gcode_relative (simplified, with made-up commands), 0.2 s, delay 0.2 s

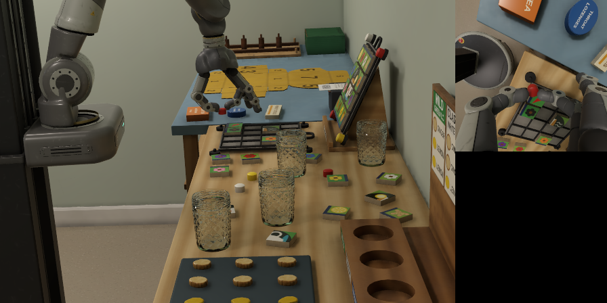R 417 257 60, 4 0 -100, 95 30 4, 14, tips 0 -16 158, 30 95 177, 0 21 160, -30 95 176. Base. Camera 408 -1764 563, 1 96 -30, 100 -3 -6

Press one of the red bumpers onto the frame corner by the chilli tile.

G91 G1 X-0.7 Y0.4 Z-2.0 A0.0 B0.0 C0.0 S0.0
